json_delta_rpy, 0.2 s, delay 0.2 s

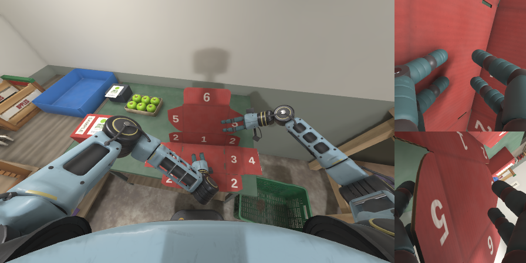R 505 -146 152, 23 82 -52, -64 53 55, 83, tips 19 -56 132, 19 43 132, -19 43 132, -19 -44 131. L 375 -3 31, 73 11 -67, 66 10 74, 26, tips 19 20 131, 19 -22 131, -19 -22 131, -19 21 131. Base. Head 0 55. Camera 122 0 639, 58 0 -82, 0 -100 0

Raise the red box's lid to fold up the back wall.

{"right": {"position": {"x": -19.6, "y": -24.3, "z": 12.5}, "rotation": {"roll": -9.0, "pitch": -8.1, "yaw": 10.5}, "grip": 0.66, "thumb": {"thumb_x": 0.0, "thumb_y": -1.8, "thumb_z": -1.8}, "index": {"index_x": 0.0, "index_y": 18.6, "index_z": 0.6}, "middle": {"middle_x": 0.0, "middle_y": 18.6, "middle_z": 0.6}, "ring": {"ring_x": 0.0, "ring_y": -18.6, "ring_z": 0.6}}, "left": {"position": {"x": 0.3, "y": -0.4, "z": -0.1}, "grip": 0.40, "index": {"index_x": 0.0, "index_y": 1.2, "index_z": -0.8}, "middle": {"middle_x": 0.0, "middle_y": 0.9, "middle_z": -0.1}}}
